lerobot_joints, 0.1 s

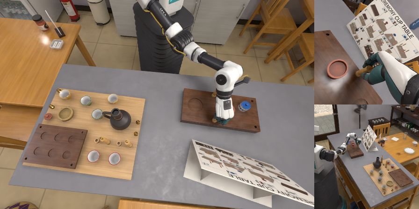R joints 62 -9 46 -21 -73 26, 723 -177 119, 0 0 -100, 94 -34 0, 14, tips 14 33 124, 23 62 125, 6 62 125, -10 43 56, -22 42 51. Torso joints 348. Base. Camera 737 -580 791, -32 24 -91, 56 83 3
{"j1.pos": 62.4, "j2.pos": -8.9, "j3.pos": 45.8, "j4.pos": -20.9, "j5.pos": -73.0, "j6.pos": 26.4, "grip.pos": 14, "thumb_x.pos": 14.4, "thumb_y.pos": 33.0, "thumb_z.pos": 124.0, "index_x.pos": 23.3, "index_y.pos": 61.7, "index_z.pos": 125.2, "middle_x.pos": 5.6, "middle_y.pos": 62.0, "middle_z.pos": 125.0, "ring_x.pos": -10.1, "ring_y.pos": 43.4, "ring_z.pos": 55.7, "little_x.pos": -22.0, "little_y.pos": 41.6, "little_z.pos": 50.6, "t1.pos": 347.7, "forward.pos": 0.0, "left.pos": 0.0, "turn_left.pos": 0.0}

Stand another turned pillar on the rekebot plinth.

{"j1.pos": 61.7, "j2.pos": -8.8, "j3.pos": 46.1, "j4.pos": -21.0, "j5.pos": -72.5, "j6.pos": 26.4, "grip.pos": 0, "thumb_x.pos": 17.5, "thumb_y.pos": 59.1, "thumb_z.pos": 113.9, "index_x.pos": 21.4, "index_y.pos": 48.2, "index_z.pos": 120.3, "middle_x.pos": 5.4, "middle_y.pos": 49.6, "middle_z.pos": 119.2, "ring_x.pos": -10.4, "ring_y.pos": 42.8, "ring_z.pos": 56.0, "little_x.pos": -21.5, "little_y.pos": 41.7, "little_z.pos": 51.0, "t1.pos": 347.7, "forward.pos": -0.1, "left.pos": -0.2, "turn_left.pos": 0.0}
